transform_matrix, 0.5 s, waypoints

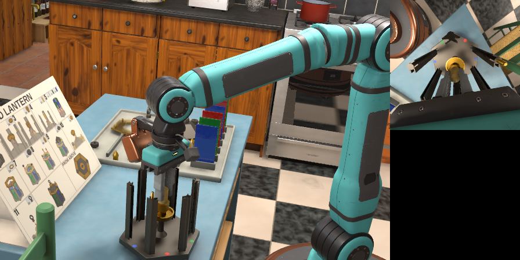R 618 128 140, 0 0 -100, 74 68 0, 20. Camera 789 1118 731, -21 -89 -39, -98 19 8
matrix: -0.676 0.737 -0.004 0.618 0.737 0.676 -0.001 0.128 0.002 -0.003 -1.000 0.140; gripper: 0.020

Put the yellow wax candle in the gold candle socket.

matrix: -0.675 0.737 -0.004 0.618 0.737 0.675 -0.001 0.128 0.002 -0.003 -1.000 0.137; gripper: 0.032
